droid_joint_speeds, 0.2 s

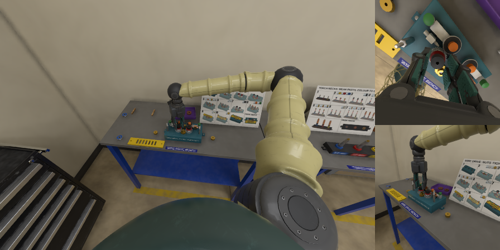R joints 101 66 69 116 -90 -79 -118, 644 -346 106, -1 0 -100, -22 -98 0, 36. Torso joints 700. Base. Head -35 45. Camera 116 -48 701, 58 -40 -71, -57 -82 0

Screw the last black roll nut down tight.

[0.05, 0.00, -0.05, 0.01, 0.00, 0.02, -1.68, 0.68, -0.001, 0.000, 0.000, 0.00, 0.00, 0.00]
